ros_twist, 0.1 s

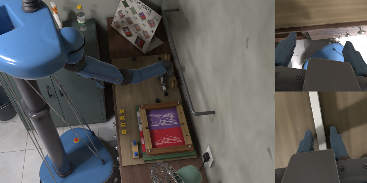R 680 -175 34, 21 36 -91, 87 -50 0, 34. L 321 -24 107, 40 -40 -82, -71 -70 -1, 94. Base. Camera -273 -1168 1547, 38 51 -77, 80 -60 0

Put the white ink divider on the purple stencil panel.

right_twist: {linear: {x: -0.004, y: 0.010, z: 0.004}, angular: {x: 0.00, y: 0.00, z: 0.00}}
right_gripper: {position: 0.008}
left_twist: {linear: {x: 0.000, y: 0.000, z: 0.000}, angular: {x: 0.00, y: 0.00, z: 0.00}}
left_gripper: {position: 0.094}
cmd_vel: {linear: {x: 0.000, y: 0.000}, angular: {z: 0.00}}
